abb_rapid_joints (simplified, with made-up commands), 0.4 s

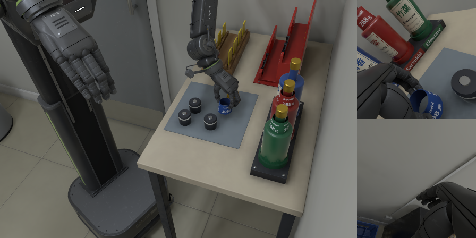R joints 134 41 -116 98 93 -68 55, 564 -175 489, 0 0 -100, 100 0 0, 81, tips 13 -10 103, 18 89 104, 3 90 105, -11 90 102, -24 88 86. L joints 67 58 -109 105 19 -48 92, 493 273 55, 0 0 -100, -99 -12 0, 34, tips 13 -15 105, 20 -61 105, 5 -62 105, -8 -34 53, -18 -33 48. Torso joints 924. Base. Camera 984 -358 823, -53 45 -72, 71 69 -9
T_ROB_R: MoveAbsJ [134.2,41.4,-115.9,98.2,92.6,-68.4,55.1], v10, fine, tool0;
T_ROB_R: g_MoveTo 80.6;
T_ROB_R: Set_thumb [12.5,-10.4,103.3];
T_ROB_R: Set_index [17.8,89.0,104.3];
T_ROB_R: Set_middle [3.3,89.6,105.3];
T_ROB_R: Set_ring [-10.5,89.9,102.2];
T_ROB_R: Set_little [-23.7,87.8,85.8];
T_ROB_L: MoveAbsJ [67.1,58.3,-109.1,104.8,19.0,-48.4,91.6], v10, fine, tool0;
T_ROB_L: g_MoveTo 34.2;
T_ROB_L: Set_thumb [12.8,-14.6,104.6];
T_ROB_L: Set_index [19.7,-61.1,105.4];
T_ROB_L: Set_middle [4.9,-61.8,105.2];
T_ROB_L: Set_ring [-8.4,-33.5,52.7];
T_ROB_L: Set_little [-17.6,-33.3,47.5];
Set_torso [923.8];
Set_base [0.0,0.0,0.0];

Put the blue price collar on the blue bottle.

T_ROB_R: MoveAbsJ [134.2,41.3,-115.9,98.1,92.6,-68.4,55.0], v10, fine, tool0;
T_ROB_L: MoveAbsJ [80.5,64.9,-108.0,109.9,36.4,-50.8,76.6], v300, fine, tool0;
T_ROB_L: g_MoveTo 18.6;
T_ROB_L: Set_thumb [13.6,-26.3,102.8];
T_ROB_L: Set_index [18.9,-54.1,104.2];
T_ROB_L: Set_middle [4.9,-55.6,104.0];
T_ROB_L: Set_ring [-8.3,-33.5,49.7];
T_ROB_L: Set_little [-17.4,-33.3,45.2];
